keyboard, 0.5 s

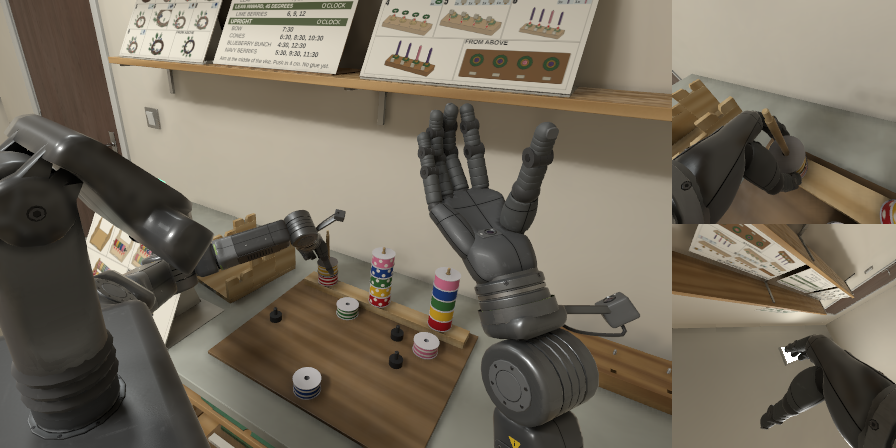R 147 72 363, -10 -99 2, -27 5 96, 96, tips 15 -12 123, 21 106 124, 4 106 125, -13 107 122, -28 104 102. L -12 598 979, 40 91 10, 26 0 -97, 55, tips 15 -9 124, 24 -80 125, 6 -80 126, -10 -43 56, -22 -42 51. Base. Camera 692, 1 43 90, 100 -2 0

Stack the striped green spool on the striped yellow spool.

R> a1 L> a31 r20 s55 q3 l1 z24 thumb 0 14 0 index 0 -15 0 middle 0 -16 -1 ring 0 1 4 little 0 1 3
